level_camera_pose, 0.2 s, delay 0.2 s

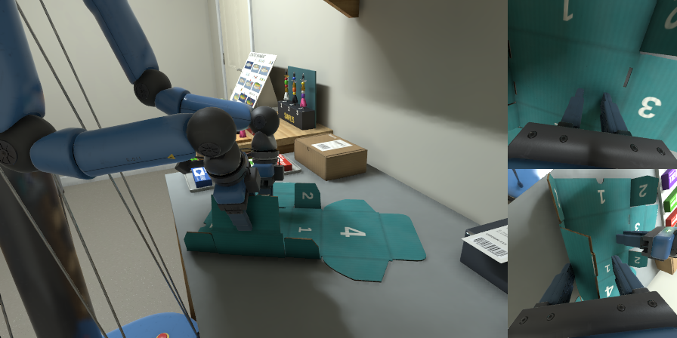R -37 334 611, 16 87 48, 12 -50 86, 64. L 4 430 777, -3 98 -22, 18 22 96, 30. Base. Camera 449, -2 38 93, 100 6 0
R491583403516587548512450586064 L501607444497598478518522596030 B500500500

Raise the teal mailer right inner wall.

R494586420512590542515456589064 L501609444496597477518523596030
